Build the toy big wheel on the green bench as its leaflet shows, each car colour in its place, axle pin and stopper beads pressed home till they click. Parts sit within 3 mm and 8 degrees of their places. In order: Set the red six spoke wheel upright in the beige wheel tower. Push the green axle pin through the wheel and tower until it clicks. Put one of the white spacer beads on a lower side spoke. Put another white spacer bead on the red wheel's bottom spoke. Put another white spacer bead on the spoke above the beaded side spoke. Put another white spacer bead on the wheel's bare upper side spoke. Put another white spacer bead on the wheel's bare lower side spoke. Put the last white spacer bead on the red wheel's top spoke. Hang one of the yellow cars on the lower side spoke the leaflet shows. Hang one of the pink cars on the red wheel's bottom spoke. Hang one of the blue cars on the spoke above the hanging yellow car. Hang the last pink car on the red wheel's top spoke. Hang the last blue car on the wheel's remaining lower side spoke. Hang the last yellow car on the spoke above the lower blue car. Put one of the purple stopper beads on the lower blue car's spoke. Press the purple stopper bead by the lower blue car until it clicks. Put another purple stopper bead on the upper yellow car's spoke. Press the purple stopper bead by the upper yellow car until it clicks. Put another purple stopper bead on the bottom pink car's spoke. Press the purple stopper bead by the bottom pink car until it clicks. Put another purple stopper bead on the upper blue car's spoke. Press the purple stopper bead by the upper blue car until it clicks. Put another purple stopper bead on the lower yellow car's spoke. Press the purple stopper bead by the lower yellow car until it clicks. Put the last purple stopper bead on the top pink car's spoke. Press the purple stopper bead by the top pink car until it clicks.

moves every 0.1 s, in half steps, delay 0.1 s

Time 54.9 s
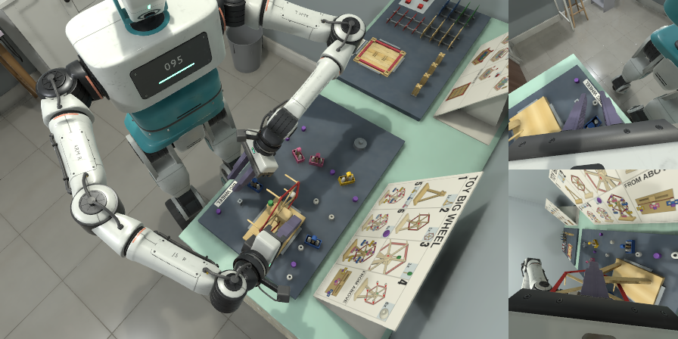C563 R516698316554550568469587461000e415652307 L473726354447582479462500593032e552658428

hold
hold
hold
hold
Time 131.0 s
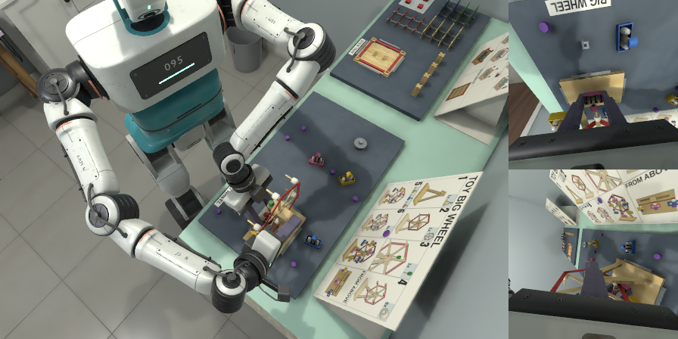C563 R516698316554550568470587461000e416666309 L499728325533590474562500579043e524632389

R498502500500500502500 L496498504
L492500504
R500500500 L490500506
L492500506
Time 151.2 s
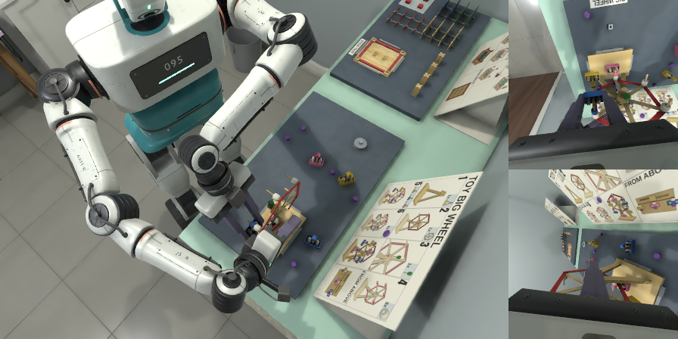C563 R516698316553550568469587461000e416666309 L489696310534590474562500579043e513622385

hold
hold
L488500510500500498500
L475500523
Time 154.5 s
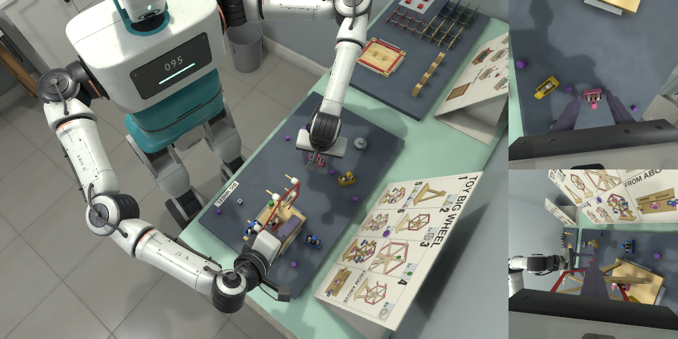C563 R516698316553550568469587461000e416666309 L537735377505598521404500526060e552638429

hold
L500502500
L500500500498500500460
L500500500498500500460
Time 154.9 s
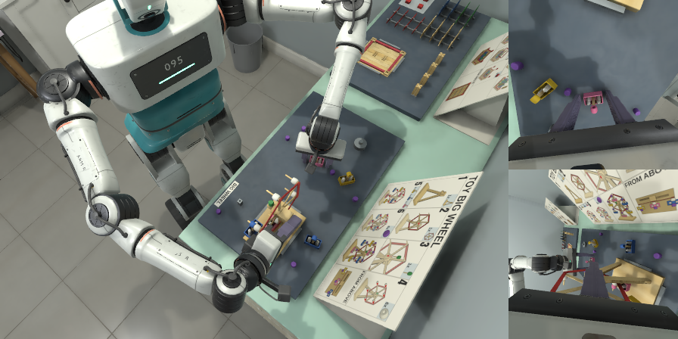C563 R516698316553550568469587461000e416666309 L537737377505598521404500526060e552639428

L500500500500500500460
hold
L500500500500500500460
L500500500500500500490
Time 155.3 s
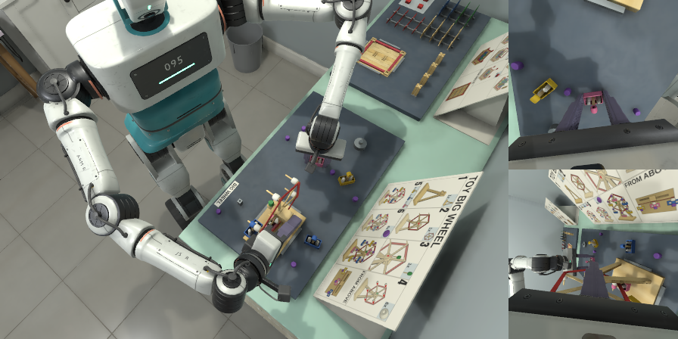C563 R516698316553550568469587461000e416666309 L537737377505598520404500526044e552639429

L500500500500500500490
L500500500500500500490
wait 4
L500484500
L494464498500506500500
L468440487498524502500
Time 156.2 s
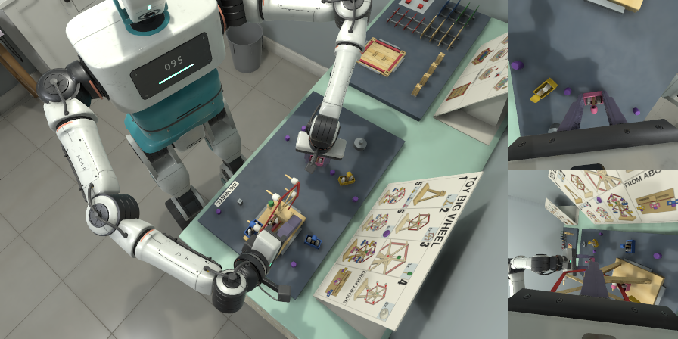C563 R516698316553550568469587461000e416666309 L537736377505598520404500526043e552638429

L437424474496546506500
L423422467494562506500
L423428463494572506500e481460469
L429436460496576506500e479462465
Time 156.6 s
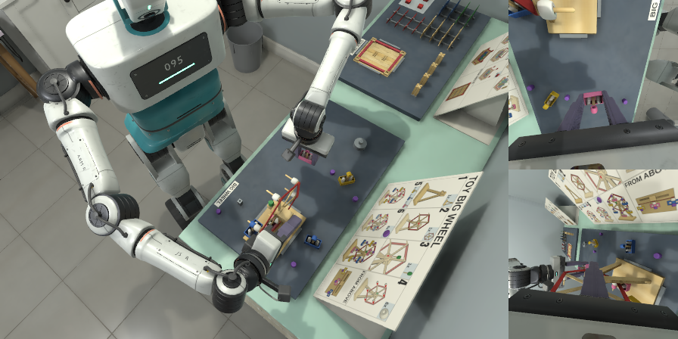C563 R516698316553550568469587461000e416666309 L526721372508599514417499555043e551631427

L433442458496578504500
L437446456496578502500
L442446450496578500500
L444448444496578498500
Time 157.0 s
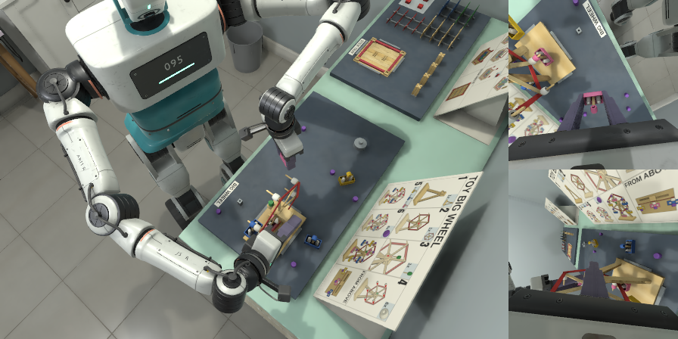C563 R516698316553550568469587461000e416666309 L511707363512599505463500593043e546624419

L446450438496578496500
L450448428498578494500e458476451
L453446417498576492500
L465452411498566492500
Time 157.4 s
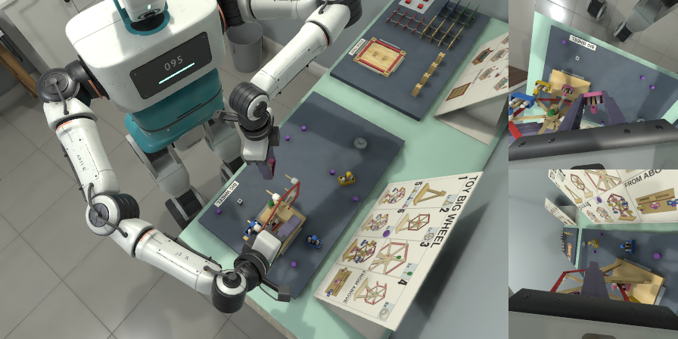C563 R516698316553550568469587461000e416666309 L499695349515599495522502597043e538619408

L481460413498552492500
L496474434498534494500
L509488460498518496500
L511496482498508500500
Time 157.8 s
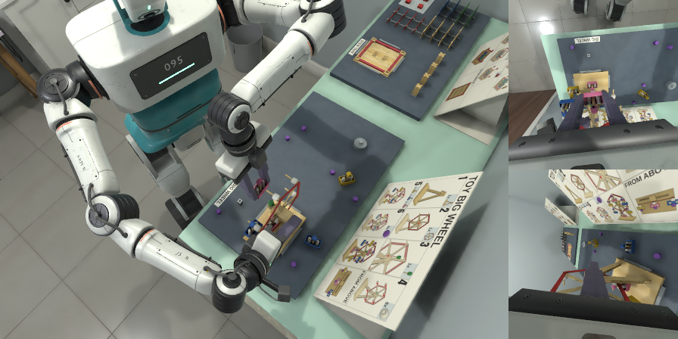C563 R516698316553550568469587461000e416666309 L494686331516598488559500581043e529618398

hold
hold
hold
hold
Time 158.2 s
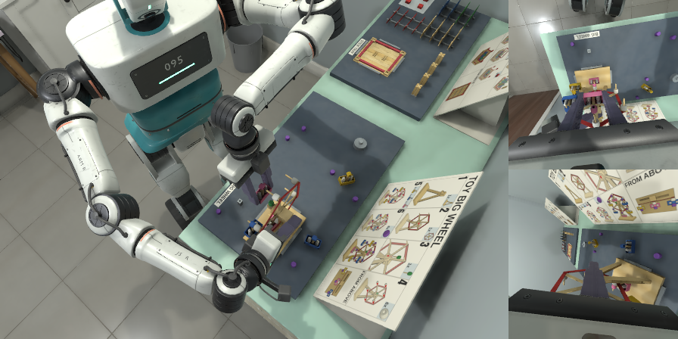C563 R516698316553550568469587461000e416666309 L495686328516598487562500579043e529618398

L502500498
L504500494
L506502494
L508502496
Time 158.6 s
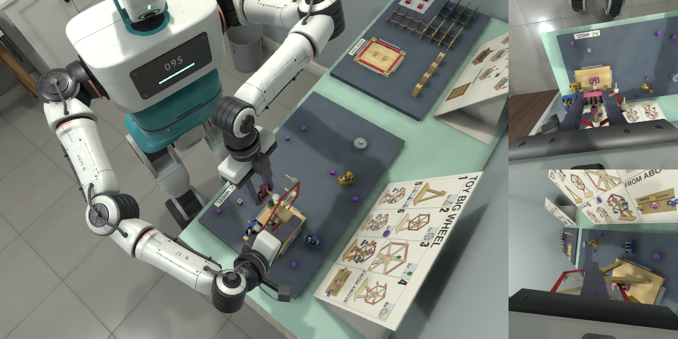C563 R516698316553550568469587461000e416666309 L496686328516598487562500579043e528619398

L508500494
L510498492
L514500490
L516500487500500498500
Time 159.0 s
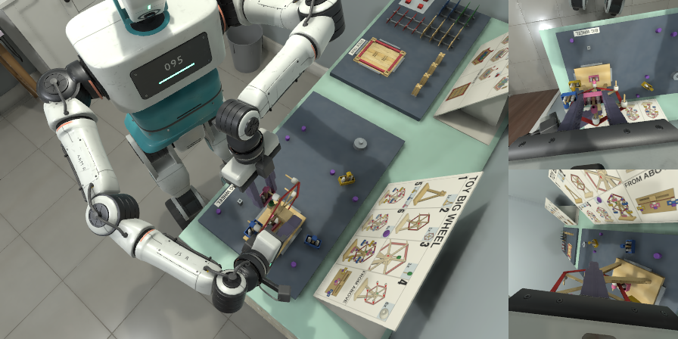C563 R516698316553550568469587461000e416666309 L498686326516598487562500579043e528619398

L514500490
L510500492
hold
hold
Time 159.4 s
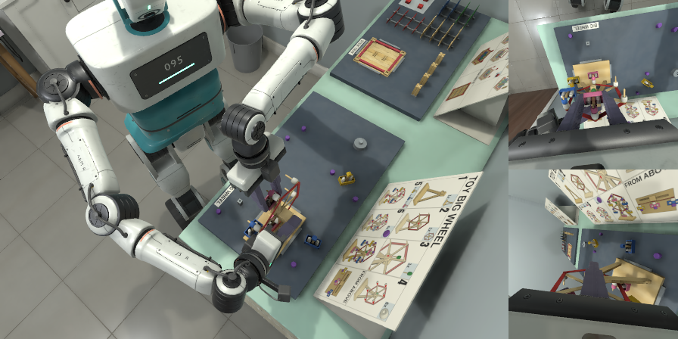C563 R516698316553550568469587461000e416666309 L500686324517598487562500579043e528620397

L500500500
hold
L500500500500500500510
L500500500500500500508
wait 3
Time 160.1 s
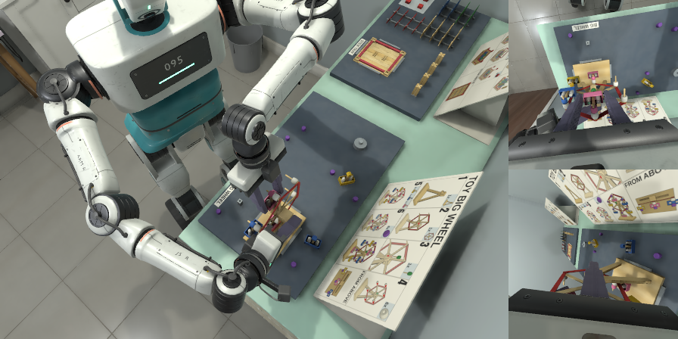C563 R516698316553550568469587461000e416666309 L501686324517598487562500579053e528620397

hold
hold
hold
hold
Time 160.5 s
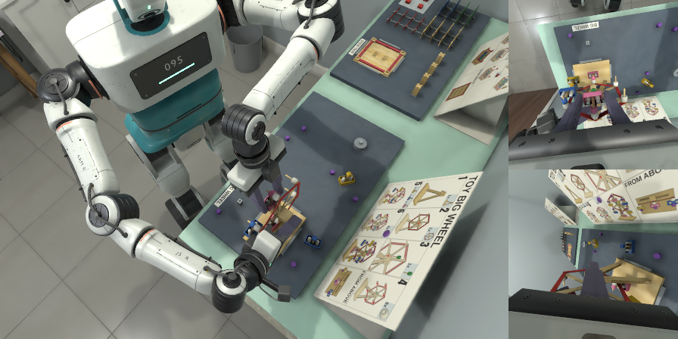C563 R516698316553550568469587461000e416666309 L501686324517598487562500579051e528620397

L488500510
L475502523
L461504541498496502500
L458512557494488504509
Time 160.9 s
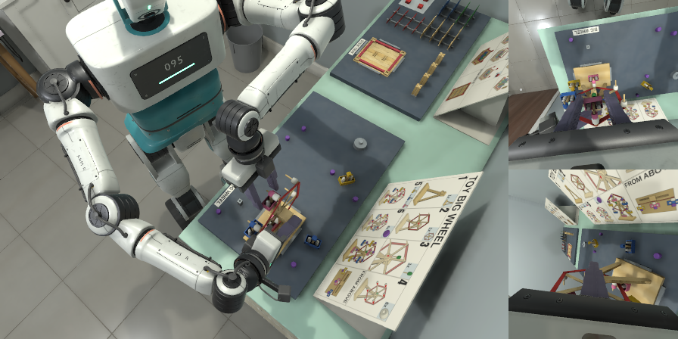C563 R516698316553550568469587461000e416666309 L497686328517598487561500579051e528619397

L490534570488478510500e546500551
L531556579485466517500
L558564574481456525500
L572564564479448529500
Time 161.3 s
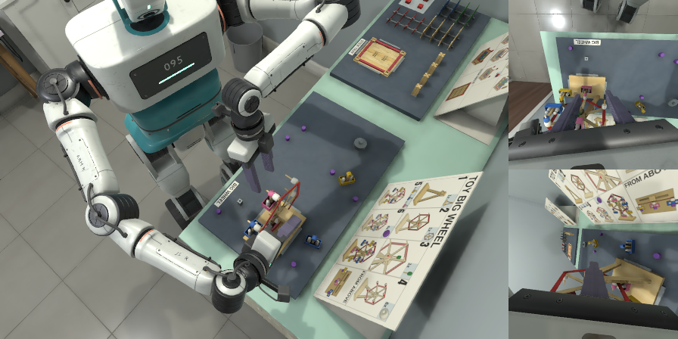C563 R516698316553550568469587461000e416666309 L497695343511597479543514589060e538620409

L580562551479444533500
L581558541479442537500
L587552527479442541500
L590546513481444543500
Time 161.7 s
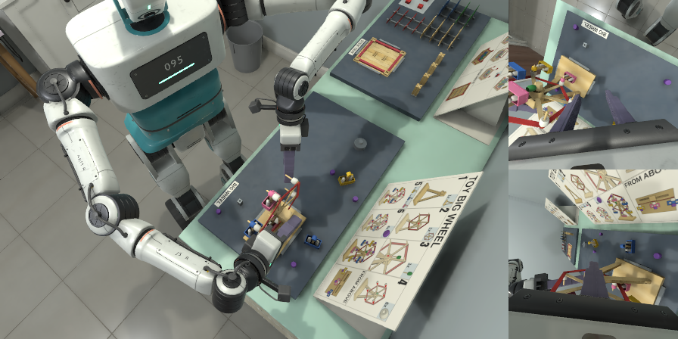C563 R516698316553550568469587461000e416666309 L515708354498593465496535593060e554634438

L592538489485444544500e503540578
L589532463488444546500e499526534
L574528432490448548500e502528488
L551526406492450548500
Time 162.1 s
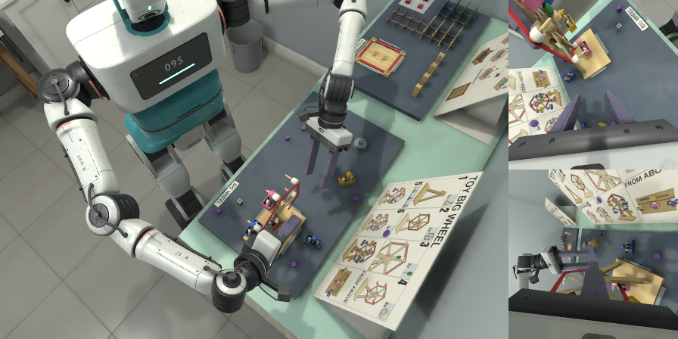C563 R516698316553550568469587461000e416666309 L535717349484585450445534576060e555644456

L512530392494454548500
L480532387493460544500
L460526391495468538500
L455516403497476530500
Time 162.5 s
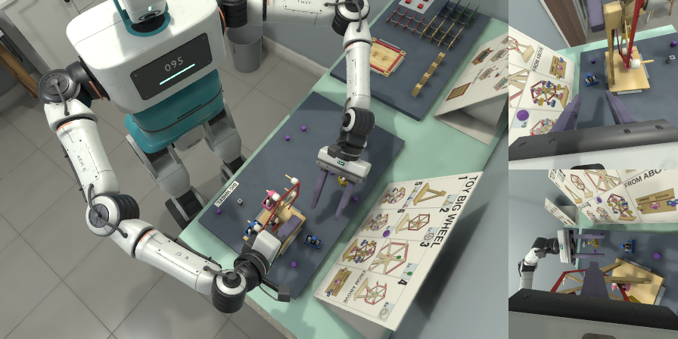C563 R516698316553550568469586461000e416666309 L537724326473575440415511552060e555653441

L462506429499484518500
L473500455498492510500
L485498478
hold
